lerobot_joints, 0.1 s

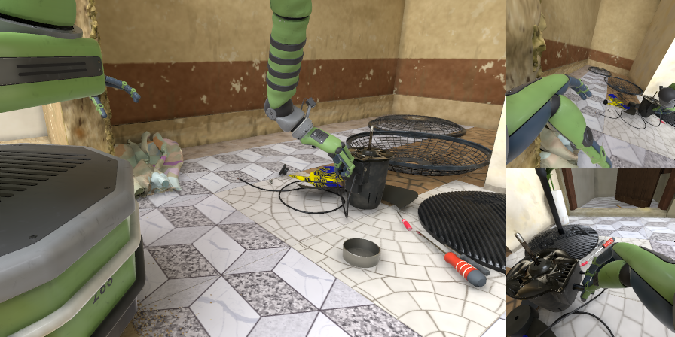R joints 41 74 11 78 67 -65 19, 591 -650 140, 42 -39 -82, -68 -74 1, 12, tips 15 27 146, 23 51 143, 6 56 143. L joints 10 64 4 115 -53 -50 34, 569 -5 306, -1 -77 -64, -95 22 -24, 118, tips 15 27 141, 23 -110 144, 6 -110 144. Torso joints 19. Camera -341 -573 452, 93 17 -33, 18 -98 0
{"right_j1.pos": 41.1, "right_j2.pos": 74.0, "right_j3.pos": 10.7, "right_j4.pos": 78.3, "right_j5.pos": 66.5, "right_j6.pos": -64.7, "right_j7.pos": 19.2, "right_grip.pos": 10, "right_thumb_x.pos": 15.5, "right_thumb_y.pos": 26.9, "right_thumb_z.pos": 146.4, "right_index_x.pos": 23.3, "right_index_y.pos": 51.4, "right_index_z.pos": 143.3, "right_middle_x.pos": 6.0, "right_middle_y.pos": 56.0, "right_middle_z.pos": 143.3, "left_j1.pos": 10.2, "left_j2.pos": 64.3, "left_j3.pos": 3.8, "left_j4.pos": 115.5, "left_j5.pos": -52.8, "left_j6.pos": -50.2, "left_j7.pos": 34.3, "left_grip.pos": 100, "left_thumb_x.pos": 15.1, "left_thumb_y.pos": 27.5, "left_thumb_z.pos": 140.9, "left_index_x.pos": 23.2, "left_index_y.pos": -110.2, "left_index_z.pos": 143.8, "left_middle_x.pos": 6.1, "left_middle_y.pos": -110.3, "left_middle_z.pos": 143.7, "t1.pos": 18.8}

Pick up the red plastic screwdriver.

{"right_j1.pos": 41.0, "right_j2.pos": 74.0, "right_j3.pos": 10.7, "right_j4.pos": 78.2, "right_j5.pos": 66.6, "right_j6.pos": -64.7, "right_j7.pos": 19.2, "right_grip.pos": 24, "right_thumb_x.pos": 15.5, "right_thumb_y.pos": 20.0, "right_thumb_z.pos": 146.4, "right_index_x.pos": 23.8, "right_index_y.pos": 63.7, "right_index_z.pos": 143.2, "right_middle_x.pos": 6.0, "right_middle_y.pos": 61.7, "right_middle_z.pos": 143.3, "left_j1.pos": 10.2, "left_j2.pos": 64.2, "left_j3.pos": 3.8, "left_j4.pos": 115.5, "left_j5.pos": -52.8, "left_j6.pos": -50.2, "left_j7.pos": 34.3, "left_grip.pos": 100, "left_thumb_x.pos": 15.1, "left_thumb_y.pos": 27.5, "left_thumb_z.pos": 140.9, "left_index_x.pos": 23.2, "left_index_y.pos": -110.2, "left_index_z.pos": 143.8, "left_middle_x.pos": 6.1, "left_middle_y.pos": -110.3, "left_middle_z.pos": 143.7, "t1.pos": 18.7}
